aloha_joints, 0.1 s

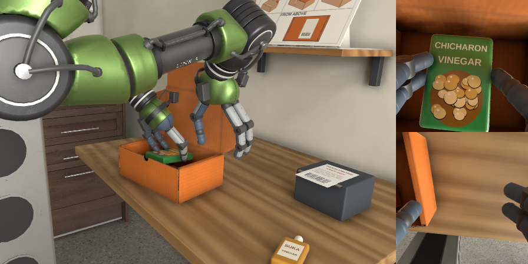R joints 10 -37 143 42 -101 86, 259 -175 941, 17 0 -98, 0 -100 0, 86, tips 0 -52 146, 12 51 147, -12 51 147. L joints -59 -31 125 -1 -48 138, 287 -1 875, 50 4 -86, 0 -100 -4, 62, tips 0 38 145, 12 -38 147, -12 -44 147. Torso joints 684. Base. Camera -241 -573 1135, 71 65 -26, 68 -73 3
[-1.035, -0.533, 2.177, -0.026, -0.836, 2.413, 0.49, 0.000, 0.038, 0.145, 0.012, -0.038, 0.147, -0.012, -0.044, 0.147, 0.173, -0.650, 2.498, 0.730, -1.762, 1.507, 0.68, 0.000, -0.052, 0.146, 0.012, 0.051, 0.147, -0.012, 0.051, 0.147, 0.684, 0.000, 0.000, 0.000]

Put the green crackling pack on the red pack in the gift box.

[-1.018, -0.525, 2.079, -0.006, -0.743, 2.389, 0.37, 0.000, 0.030, 0.144, 0.012, -0.034, 0.146, -0.012, -0.033, 0.146, 0.174, -0.650, 2.497, 0.731, -1.762, 1.507, 0.68, 0.000, -0.053, 0.146, 0.012, 0.051, 0.147, -0.012, 0.051, 0.147, 0.684, 0.000, 0.000, 0.000]
